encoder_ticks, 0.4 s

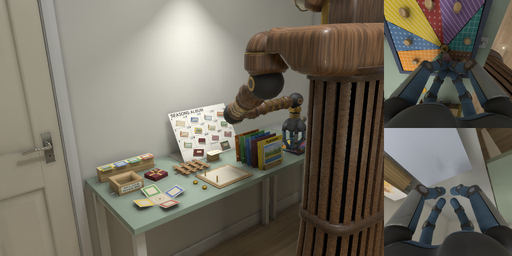R joints 107 119 -125 129 59 -44 17, 361 -725 149, 21 -37 -91, 93 35 8, 24, tips 0 -22 179, 22 0 179, 0 22 179, -22 0 179. L joints -14 62 -82 87 60 -95 153, 453 -318 30, 3 -2 -100, -56 -83 0, 8, tips 0 14 178, 13 0 179, 0 -14 179, -14 0 178. Torso joints 319. Camera -760 1005 646, 85 -46 -27, -49 -87 -5
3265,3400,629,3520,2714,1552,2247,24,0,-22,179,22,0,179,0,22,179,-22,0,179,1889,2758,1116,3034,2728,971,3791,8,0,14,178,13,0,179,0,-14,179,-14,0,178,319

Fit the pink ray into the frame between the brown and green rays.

3265,3400,629,3520,2714,1552,2247,24,0,-22,179,22,0,179,0,22,179,-21,0,179,1903,2750,1112,3056,2712,982,3797,0,0,1,170,-8,-2,166,1,6,167,6,-2,166,319
